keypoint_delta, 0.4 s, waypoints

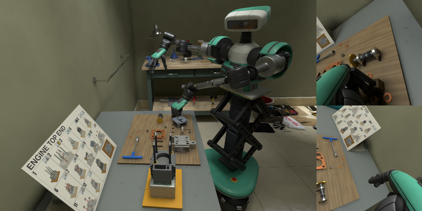R -8 325 1176, 0 100 -1, -80 -1 -60, 96, tips 15 -13 123, 23 104 125, 6 106 125, -10 40 66, -22 39 59. L 100 617 1065, 1 100 0, 95 -1 32, 0, tips 15 -36 124, 16 -58 126, 7 -44 69, -10 -41 61, -22 -40 55. Base. Camera 646, -2 44 90, 100 4 0

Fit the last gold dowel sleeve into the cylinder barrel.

R500500500t500500500i500501500r500500500l501500499 L500466501496500500504500503t500496499i501506498m500500500r500500500l500500500 B500500500
